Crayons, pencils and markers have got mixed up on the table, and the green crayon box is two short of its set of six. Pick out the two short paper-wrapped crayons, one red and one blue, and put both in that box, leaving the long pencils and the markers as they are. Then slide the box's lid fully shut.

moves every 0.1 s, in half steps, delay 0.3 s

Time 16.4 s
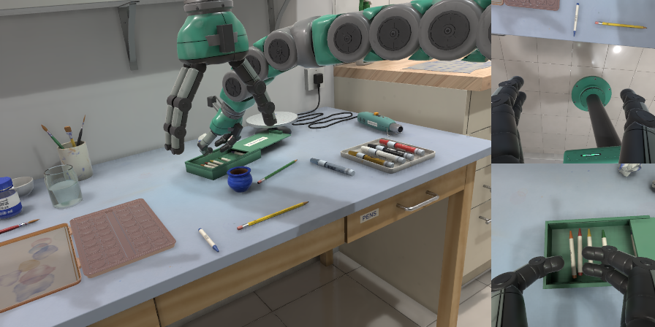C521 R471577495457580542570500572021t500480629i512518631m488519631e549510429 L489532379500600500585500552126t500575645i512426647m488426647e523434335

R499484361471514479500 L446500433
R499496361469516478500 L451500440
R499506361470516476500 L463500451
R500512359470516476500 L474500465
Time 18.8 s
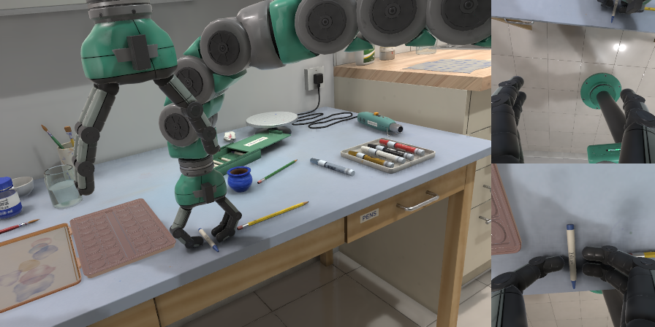C521 R473595409500600500589500546021t500481629i512518630m488518630e529502390 L470532355500600500585500552126t500575645i512426647m488426647e511432317

Ri500496501m500496501
Rt500503500i500495500m500495500
Ri500495500m500495500
Rt500503500i500495500m500495500
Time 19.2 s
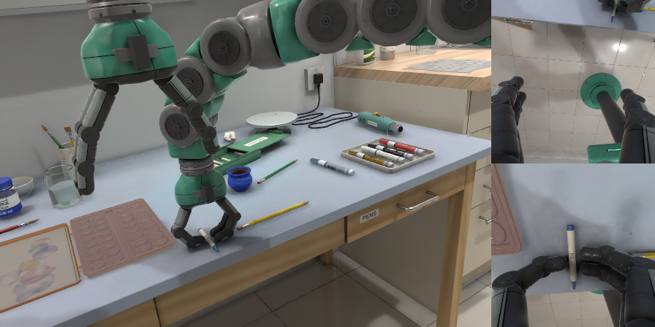C521 R473595409500600500589500546013t500485629i512515630m488515630e529502390 L470532355500600500585500552126t500575645i512426647m488426647e511432317

R503508499i500496501m500496501
Rt500503501i500496501m500496501
Rt500499500i500501500m500501500
Rt500501499i500500499m500500499
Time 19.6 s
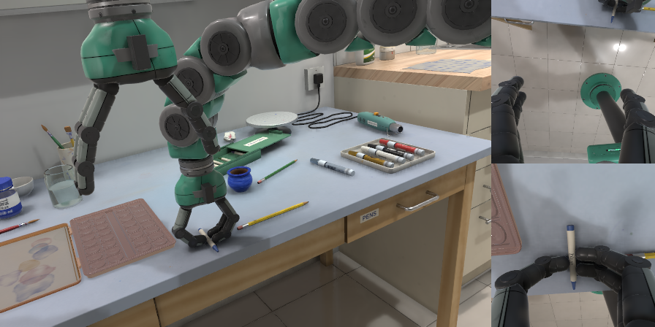C521 R473595409500600500589500546005t500488629i512510630m488510630e529502390 L470532355500600500585500552126t500575645i512426647m488426647e511432317

Ri500499499m500499499
Rt500502499
hold
hold
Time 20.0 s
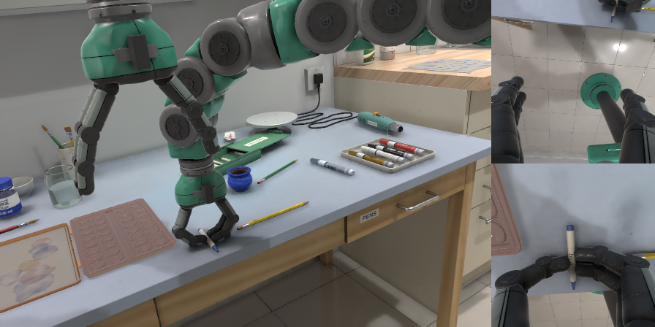C521 R473595409500600500589500546004t500488628i512509629m488509629e529502390 L470532355500600500585500552126t500575645i512426647m488426647e511432317

R503496499
R503482502
R501462510i500498500m500498500
R502450522502498501500
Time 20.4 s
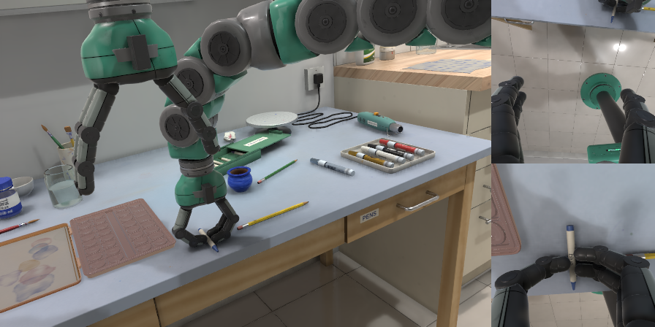C521 R473595409500600500589500546003t500488628i512509629m488509629e529502390 L470532355500600500585500552126t500575645i512426647m488426647e511432317

R501440539504496505500t500502500
R502436557507496508500i500498500m500498500
R503436580512494511500t500500502i500499501m500499501
R504442599514490512500t500503502i500497501m500497501
